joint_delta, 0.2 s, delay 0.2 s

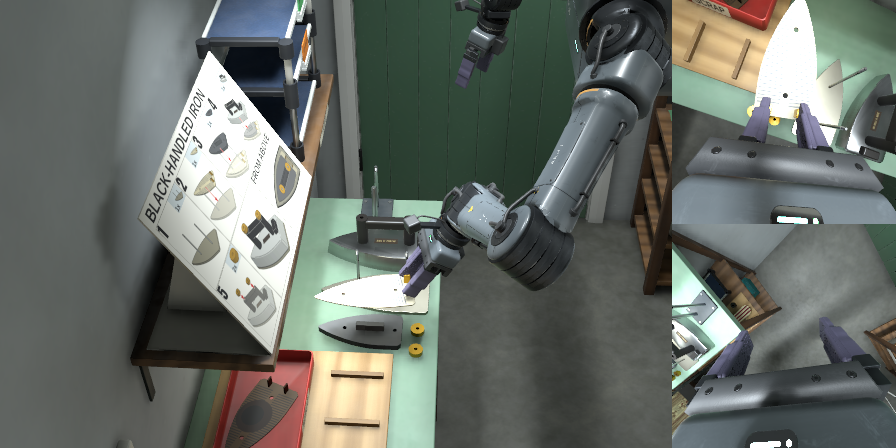R joints 0 100 -49 142 -31 -37 -34, 245 -369 1021, 27 0 -96, -47 -87 -13, 94. L joints 50 58 -105 123 -12 -69 -64, 372 232 940, 55 10 -83, 17 -99 -1, 38. Torso joints 672. Base. Camera 325 1468 2178, 11 -74 -66, -99 -9 -6

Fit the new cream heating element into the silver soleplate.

R500500500500499499501500 L567541425548541570394495 B500500500
